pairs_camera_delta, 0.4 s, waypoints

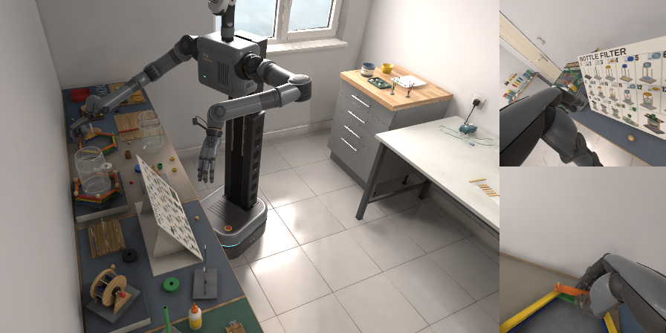R -894 -128 1881, 7 96 27, -94 16 -31, 1, tips 16 39 123, 25 59 125, 6 53 123, -14 43 56. L -170 12 1408, -5 79 61, 16 -59 79, 96, tips 17 13 122, 29 -106 123, 6 -107 125, -18 -107 121. Base. Camera 1143, 6 -79 -61

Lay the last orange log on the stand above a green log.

R: position x=+4 y=-1 z=+2 rotation rx=-0.5 ry=+4.5 rz=+3.9 grip=-1 thumb thumb_x=+6 thumb_y=+32 thumb_z=-17 index index_x=-2 index_y=-22 index_z=-10 middle middle_x=+0 middle_y=-9 middle_z=-5 ring ring_x=+0 ring_y=-1 ring_z=+0 | L: position x=+0 y=+0 z=+0 rotation rx=-0.3 ry=+0.2 rz=+0.2 | base forward=+0 left=+0 turn_left=-0.1
